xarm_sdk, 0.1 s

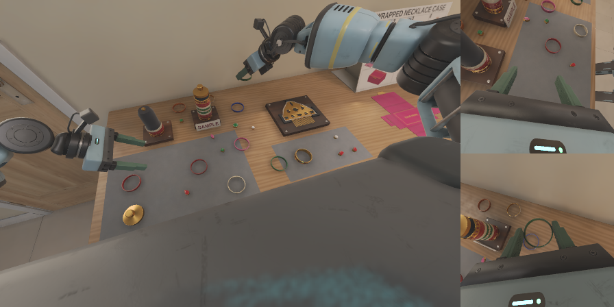R 707 -240 985, 56 33 -76, 51 -86 1, 58. L 471 169 935, 4 -70 -71, -100 -5 0, 78. Base. Camera 165 -20 1328, 50 -15 -85, -28 -96 0
right.set_servo_cartesian([707.3, -240.0, 984.5, 179.0, -40.5, 31.6])
right.set_gripper_position(445)
left.set_servo_cartesian([470.8, 169.0, 935.0, -179.7, -44.5, -87.5])
left.set_gripper_position(601)
base.move(0.0, 0.0, 0.0)

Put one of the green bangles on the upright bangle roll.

right.set_servo_cartesian([698.1, -191.7, 1008.6, 179.5, -40.2, 34.3])
right.set_gripper_position(369)
left.set_servo_cartesian([427.4, 157.2, 935.9, -179.9, -45.0, -92.8])
base.move(0.1, 0.0, 0.0)
